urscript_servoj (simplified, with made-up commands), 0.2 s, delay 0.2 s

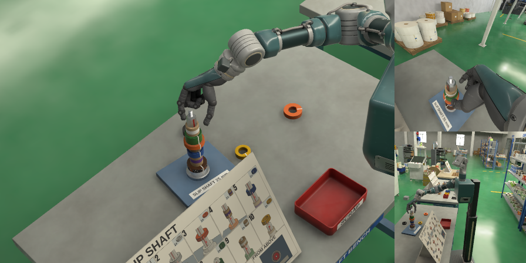R joints 53 38 -60 107 49 -58 64, 562 12 206, -7 50 -86, 99 12 -1, 29, tips 15 16 124, 15 78 125, 6 43 74, -10 40 66, -21 39 60. Torso joints 752. Base. Camera -86 976 1396, 38 -57 -73, -87 -48 -8
servoj([0.9185, 0.6716, -1.0438, 1.8599, 0.8611, -1.0134, 1.1134])
rq_move(177)
set_thumb([0.015, 0.016, 0.124])
set_index([0.015, 0.078, 0.125])
set_middle([0.006, 0.043, 0.074])
set_ring([-0.010, 0.040, 0.066])
set_little([-0.021, 0.039, 0.060])
set_torso([0.752])
set_base([0.000, 0.000, 0.0000])

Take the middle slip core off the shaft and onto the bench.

servoj([0.9266, 0.6281, -1.0796, 1.8502, 0.8115, -1.0152, 1.1608])
rq_move(222)
set_thumb([0.015, 0.029, 0.124])
set_index([0.015, 0.065, 0.125])
set_middle([0.006, 0.043, 0.075])
set_base([0.000, 0.000, -0.0001])
